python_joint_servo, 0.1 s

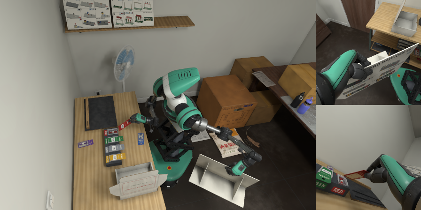R joints 19 20 -64 127 -81 -97 62, 424 -96 161, 75 -45 -48, 45 -18 87, 0, tips 15 43 125, 17 52 126, 6 44 69, -10 41 61, -21 41 55. L joints -60 33 111 82 102 -115 -14, -16 624 228, 4 -56 -83, -83 -48 28, 0, tips 15 -39 124, 22 -52 126, 4 -52 125, -12 -50 122, -26 -47 109. Torso joints 226. Base. Camera 832 989 1553, -37 -60 -71, -88 46 7
right.servo_j([0.340, 0.355, -1.117, 2.219, -1.416, -1.692, 1.089])
right.gripper.move(0.000)
right.move_thumb(0.015, 0.043, 0.125)
right.move_index(0.017, 0.052, 0.126)
right.move_middle(0.006, 0.044, 0.069)
right.move_ring(-0.010, 0.041, 0.061)
right.move_little(-0.021, 0.041, 0.055)
left.servo_j([-1.044, 0.569, 1.945, 1.436, 1.775, -1.999, -0.253])
left.gripper.move(0.000)
left.move_thumb(0.015, -0.039, 0.124)
left.move_index(0.022, -0.052, 0.126)
left.move_middle(0.004, -0.052, 0.125)
left.move_ring(-0.012, -0.050, 0.122)
left.move_little(-0.026, -0.047, 0.109)
torso.move(0.226)
base.move(0.000, 0.000, 0.000)

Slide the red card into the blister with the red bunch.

right.servo_j([0.339, 0.357, -1.117, 2.221, -1.416, -1.692, 1.090])
right.move_thumb(0.015, 0.047, 0.123)
right.move_index(0.018, 0.048, 0.124)
left.servo_j([-1.045, 0.569, 1.948, 1.438, 1.777, -2.001, -0.251])
left.move_thumb(0.018, -0.065, 0.112)
left.move_index(0.019, -0.032, 0.116)
left.move_middle(0.005, -0.050, 0.124)
left.move_ring(-0.012, -0.049, 0.121)
left.move_little(-0.025, -0.046, 0.108)
